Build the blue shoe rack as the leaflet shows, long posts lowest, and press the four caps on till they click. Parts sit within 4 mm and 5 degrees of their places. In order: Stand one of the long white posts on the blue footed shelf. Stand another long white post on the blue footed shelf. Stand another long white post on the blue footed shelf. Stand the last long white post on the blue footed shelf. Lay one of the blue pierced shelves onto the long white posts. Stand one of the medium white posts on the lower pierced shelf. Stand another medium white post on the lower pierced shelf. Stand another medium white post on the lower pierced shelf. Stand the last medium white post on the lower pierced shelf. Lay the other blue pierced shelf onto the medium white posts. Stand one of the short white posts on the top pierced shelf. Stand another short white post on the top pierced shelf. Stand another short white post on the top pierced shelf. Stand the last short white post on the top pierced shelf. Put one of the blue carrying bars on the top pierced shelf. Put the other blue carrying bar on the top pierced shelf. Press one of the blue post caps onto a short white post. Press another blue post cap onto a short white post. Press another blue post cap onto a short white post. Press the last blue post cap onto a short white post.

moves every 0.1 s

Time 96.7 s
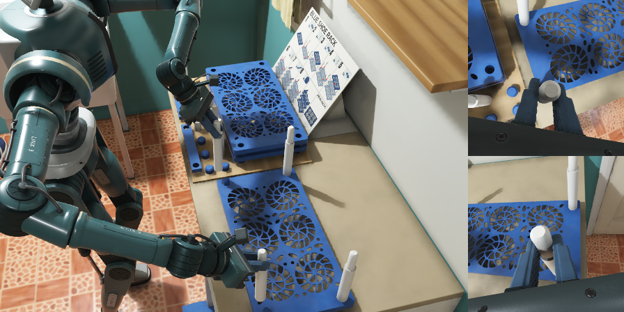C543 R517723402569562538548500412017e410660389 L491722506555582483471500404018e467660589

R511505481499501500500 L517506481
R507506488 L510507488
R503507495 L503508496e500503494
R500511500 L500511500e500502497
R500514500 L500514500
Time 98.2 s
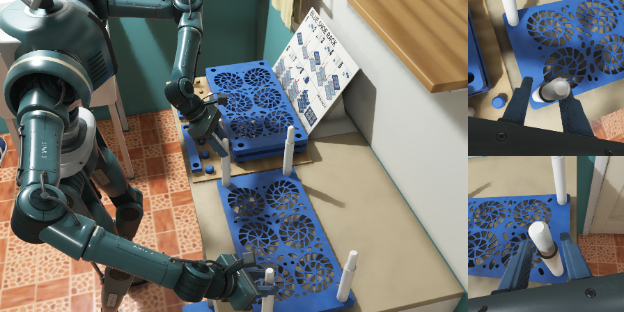C543 R520732397570561537547500412040e415666391 L495731501555582483471500404039e467666583

R500497500
L500498500
R500499500
R500498501 L500498500
R499497500 L500497500
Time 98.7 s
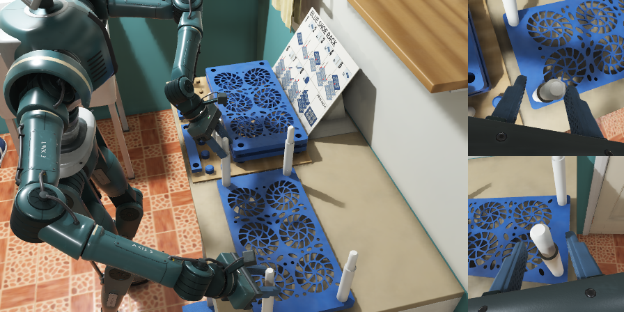C543 R520731397570561537547500412048e415665390 L495731501555582483471500404048e467665583

R497492498 L498491501
R494484497 L496484502
R490473495 L493474502
R488467496 L491468504
R491466507500501502500 L491469513500499501500
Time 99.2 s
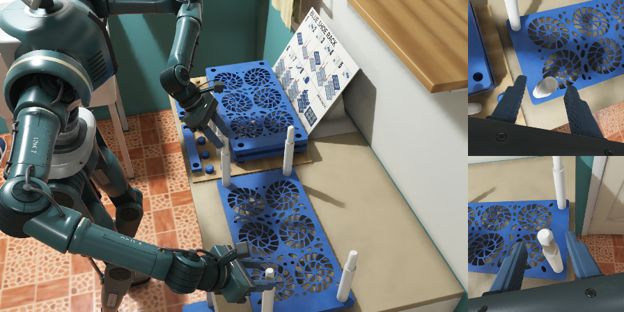C543 R516721395570561537547500412048e409659389 L493720502555581483471500404048e467660585

R495471523500501503540 L493477524499498501540
R500475538499500504540e494493499 L495485539498497501540e494487538
R501479548499500505540e498497500 L497490549498496501540
R501487554500501506540 L500495554498495502540
R501496556500502507540 L504501554498495502538
